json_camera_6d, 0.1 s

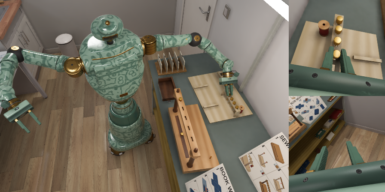R -526 146 909, 65 76 5, -67 60 -43, 46. L 600 -14 1348, 14 99 7, -99 14 -6, 17. Base. Camera 1173, -4 -62 -79
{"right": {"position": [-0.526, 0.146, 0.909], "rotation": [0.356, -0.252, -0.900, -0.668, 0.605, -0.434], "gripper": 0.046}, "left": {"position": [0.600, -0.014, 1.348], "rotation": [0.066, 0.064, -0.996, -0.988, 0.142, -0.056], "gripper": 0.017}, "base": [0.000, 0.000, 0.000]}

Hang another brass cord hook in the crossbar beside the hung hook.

{"right": {"position": [-0.527, 0.146, 0.909], "rotation": [0.356, -0.253, -0.900, -0.668, 0.605, -0.434], "gripper": 0.046}, "left": {"position": [0.600, -0.023, 1.336], "rotation": [0.066, 0.064, -0.996, -0.988, 0.142, -0.056], "gripper": 0.009}, "base": [0.000, 0.000, 0.000]}
